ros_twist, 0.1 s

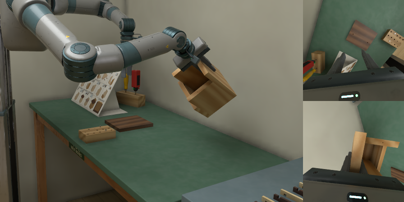R 773 -319 373, 70 51 -51, -68 25 -69, 18. L 497 240 258, 0 0 -100, -48 -88 0, 66. Base. Camera 325 -1676 599, 16 96 -25, 99 -15 3

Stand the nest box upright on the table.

right_twist: {linear: {x: -0.029, y: 0.129, z: -0.041}, angular: {x: -0.88, y: -0.16, z: 0.72}}
right_gripper: {position: 0.000}
left_twist: {linear: {x: 0.000, y: 0.000, z: 0.000}, angular: {x: 0.00, y: 0.00, z: 0.00}}
left_gripper: {position: 0.066}
cmd_vel: {linear: {x: 0.000, y: 0.000}, angular: {z: 0.00}}
